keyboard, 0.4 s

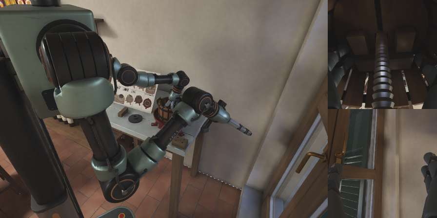R 267 405 551, 69 62 37, -52 8 85, 126, tips 0 -75 146, 12 74 147, -12 74 147. L 46 607 971, -26 95 15, -60 -3 -80, 103, tips 0 62 145, 12 -61 147, -12 -55 147. Base. Camera 730, 1 53 85, 100 -2 0

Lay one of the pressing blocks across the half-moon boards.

L> x4 thumb 0 -6 1 middle 0 0 -1
